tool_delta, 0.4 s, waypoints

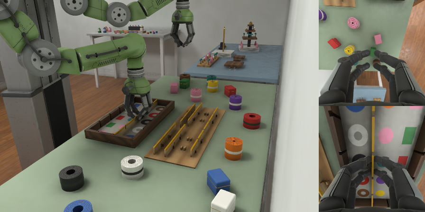R -89 410 923, 1 100 -1, -93 1 38, 2, tips 19 -6 146, 18 12 147, -18 10 147, -18 -7 146. L 99 206 1254, -1 100 0, -92 -1 39, 8, tips 18 12 146, 18 -12 146, -18 -12 147, -18 12 147. Base. Camera 439, -1 38 93, 100 3 0

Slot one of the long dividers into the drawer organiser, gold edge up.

R500490472500500500531t500482500i500516499m500516499r500482500 L500500500500500500501i500500500m500500500r500500500 B500500500
